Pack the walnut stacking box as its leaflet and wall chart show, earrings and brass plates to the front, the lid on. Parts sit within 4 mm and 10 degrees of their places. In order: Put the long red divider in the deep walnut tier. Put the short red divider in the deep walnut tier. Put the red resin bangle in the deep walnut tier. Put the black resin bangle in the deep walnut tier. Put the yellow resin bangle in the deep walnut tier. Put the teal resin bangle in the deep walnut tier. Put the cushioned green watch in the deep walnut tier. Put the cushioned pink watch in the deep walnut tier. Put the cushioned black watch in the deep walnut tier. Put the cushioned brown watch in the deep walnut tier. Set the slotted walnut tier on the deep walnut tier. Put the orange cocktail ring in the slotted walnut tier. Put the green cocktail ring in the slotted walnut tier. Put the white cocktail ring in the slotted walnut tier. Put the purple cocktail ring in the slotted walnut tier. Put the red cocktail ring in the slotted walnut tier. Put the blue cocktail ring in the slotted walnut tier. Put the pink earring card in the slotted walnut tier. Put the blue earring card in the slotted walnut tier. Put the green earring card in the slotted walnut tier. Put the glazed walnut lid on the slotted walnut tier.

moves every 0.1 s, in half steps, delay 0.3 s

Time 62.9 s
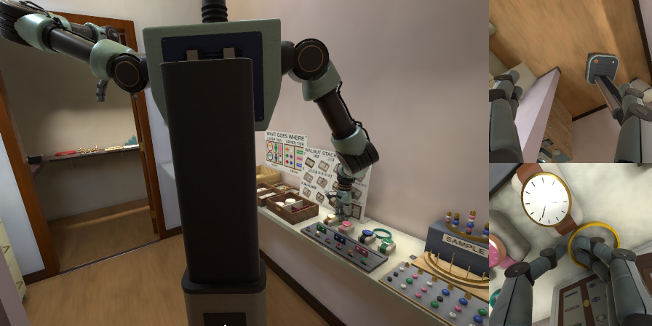C514 R605633489500600500498500600009t500487646i512513646m488513647e581539421 L361484503500600500600500495126t500575645i512426647m488426647e347436426

Rt500503498i500498499m500497498
Rt500508496i500495497m500494497
Rt500513494i500492496m500491496
Rt500513494m500491496
R500496497i500492496m500490496
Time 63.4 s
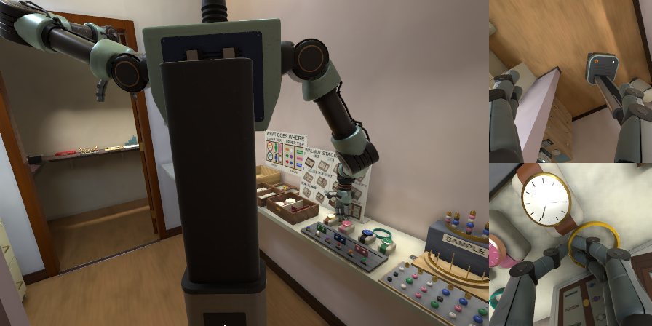C514 R605633489500600500498500600003t500489645i512510646m488509647e581539421 L361484503500600500600500495126t500575645i512426647m488426647e347436426

R500484497
R502470499
R502452499
R497436500
R487426510498494501500
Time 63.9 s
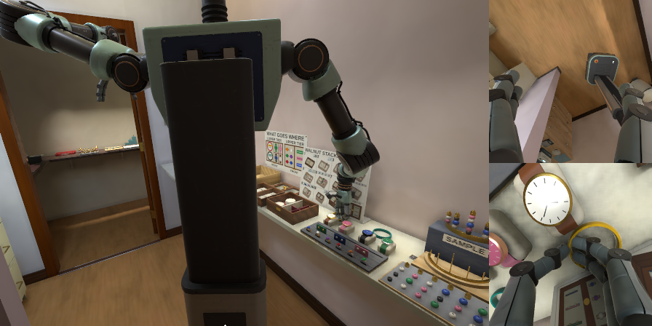C514 R605629489500600500498500600002t500491645i512509646m488509646e582538420 L361484503500600500600500495126t500575645i512426647m488426647e347436426

R476430521497484500500
R461450537494474499500
R449472549492468499500
R444484555492464499500
R442488556493462498500
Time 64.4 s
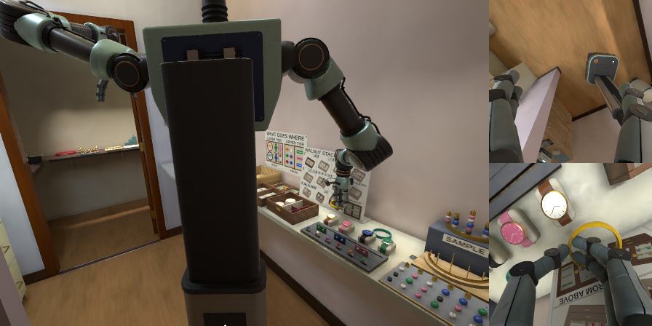C514 R601614492500600499490501599001t500491645i512509646m488509646e586536418 L362484503500600500600500495126t500575645i512426647m488426647e348436426

R445490549493464498500
R443492551493464498500
R443494551493464498500
R444494552494464495500
R446498551495464494500
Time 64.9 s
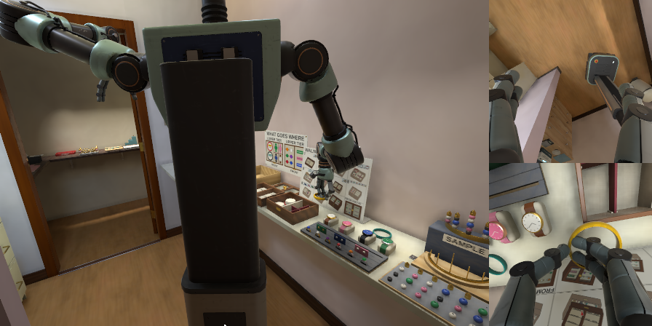C514 R586610506503600492458509590001t500491645i512509646m488509646e570543435 L361484504500600500600500495126t500575645i512426647m488426647e347436426

R444500552495464496500
R444500552495466496500
R444500552496466495500
R453504543498468494500
R461506535498472494500
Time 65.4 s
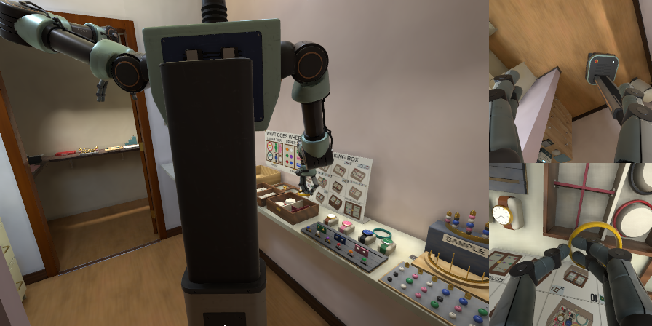C514 R571610521510599488431515571001t500491645i512509646m488509646e553542451 L361484503500600500600500495126t500575645i512426647m488426647e347437426

R471510525498480497500
R484510515499488498500
R493506508
R500502500
hold
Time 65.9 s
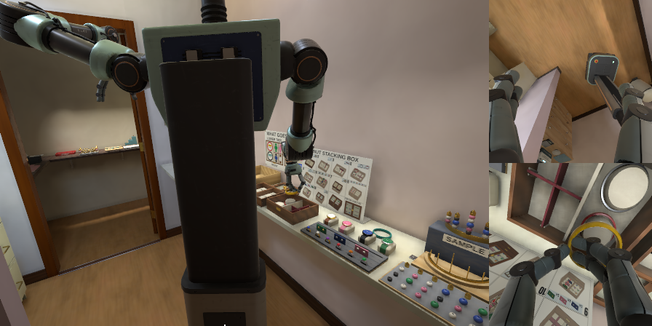C514 R560612532518598489416521550001t500491645i512509646m488509646e544538460 L361484503500600500600500495126t500575645i512426647m488426647e347437426

hold
R500512497498500494500
R499528496497500490500
R498538497498500491500
R500538497500500493500
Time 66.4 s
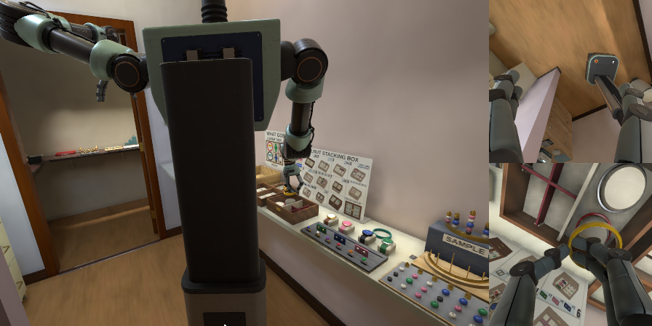C514 R559613532518598489416521550001t500491645i512509646m488509646e543537461 L361484503500600500600500495126t500575645i512426647m488426647e347437425

R502528499
R503518498500500500500
R502508496
R502502496
hold
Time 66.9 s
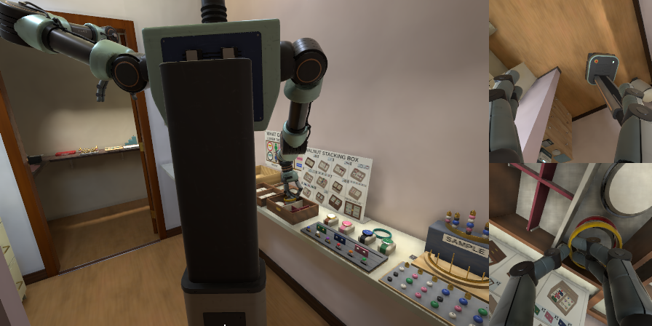C514 R559623532525596487418528550001t500491645i512509646m488509646e541534467 L361484504500600500600500495126t500575645i512426647m488426647e347437425

hold
Rt500509496i500494498m500492497
Rt500503499i500498500m500497499
Rt500499500i500501500m500501500
Rt500498500i500502500m500502500
Rt500497500i500503500m500503500
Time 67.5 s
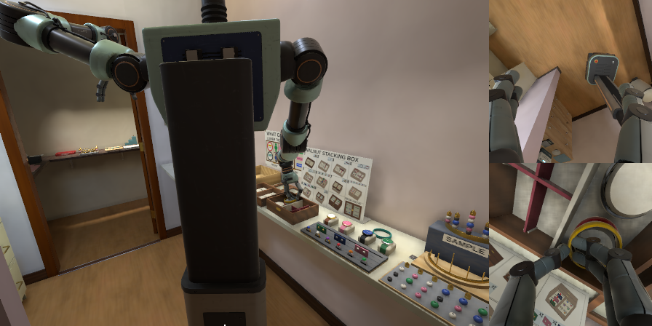C514 R559623532524596487418527550002t500490645i512510646m488509646e542533467 L361484503500600500600500495126t500575645i512426647m488426647e347437426

Rt500496500i500504500m500504500
Rt500495500i500505500m500505500
Ri500503500
Rm500502500
hold
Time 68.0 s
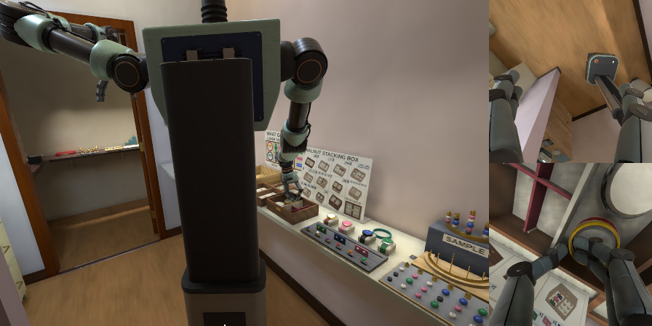C514 R559623532524596487418527550010t500486645i512513646m488513647e542534467 L361484503500600500600500495126t500575645i512426647m488426647e347437425

R500496497m500501500
R500486497
R502472496
R512460489501502502500
R523454478501504502500
R545466453502508503500
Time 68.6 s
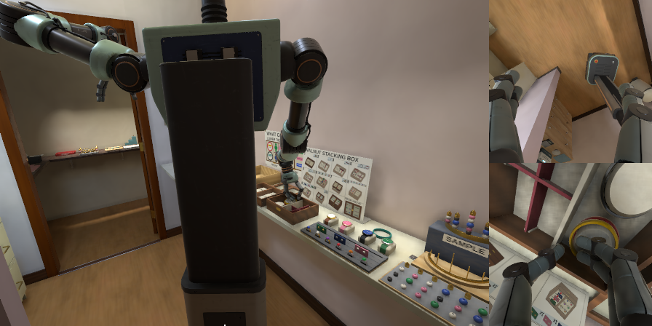C514 R559621532524596487418527550015t500483645i512515646m488516647e541535465 L361484504500600500600500495126t500575645i512426647m488426647e347437426

R565482433502510506500
R576492422502512506500
R580494420503514508500
R578498421505514506500
R580500420505514506500
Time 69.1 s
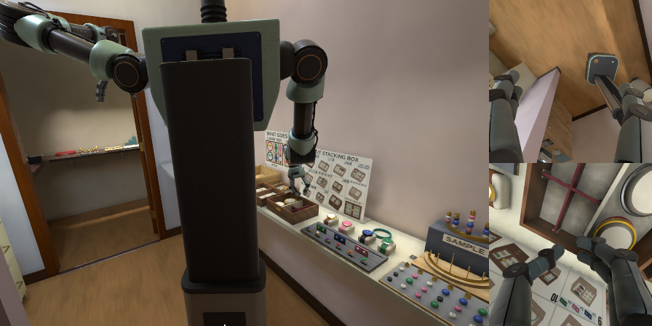C514 R569613521520597488420524555016t500483645i512516646m488516647e552544448 L361484503500600500600500495126t500575645i512426647m488426647e347437426

R578502421503514508500
R575502423503514508500
R576504422505514506500
R577504419505514506500
R574504422505514506500
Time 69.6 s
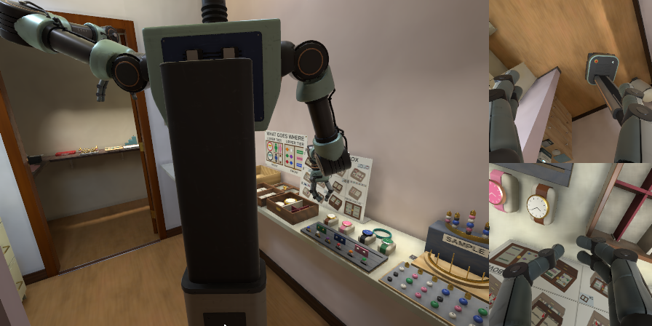C514 R592613498512599490427516567016t500483645i512516646m488516647e573543427 L361484503500600500600500495126t500575645i512426647m488426647e347437426

R576506422506514505500
R576506422506512505500
R575506420505512506500
R575508420506514505500
R572510426506514505500
